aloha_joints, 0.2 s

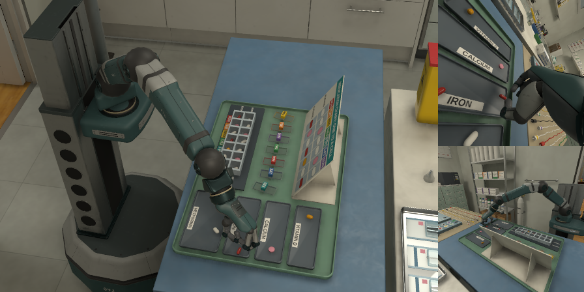R joints 44 44 66 30 -25, 582 -510 33, -11 -25 -96, 91 -42 1, 11, tips 17 28 106, 17 65 108, 6 43 74. Torso joints 481. Base. Camera 780 -1377 1275, -19 69 -70, 97 23 -3
[0.773, 0.765, 1.156, 0.523, -0.433, 0.11, 0.017, 0.028, 0.106, 0.017, 0.065, 0.108, 0.006, 0.043, 0.074, 0.481, 0.000, 0.000, 0.000]

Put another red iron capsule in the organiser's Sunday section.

[0.773, 0.762, 1.186, 0.471, -0.498, 0.11, 0.017, 0.028, 0.106, 0.017, 0.065, 0.108, 0.006, 0.043, 0.074, 0.481, 0.000, 0.000, -0.001]
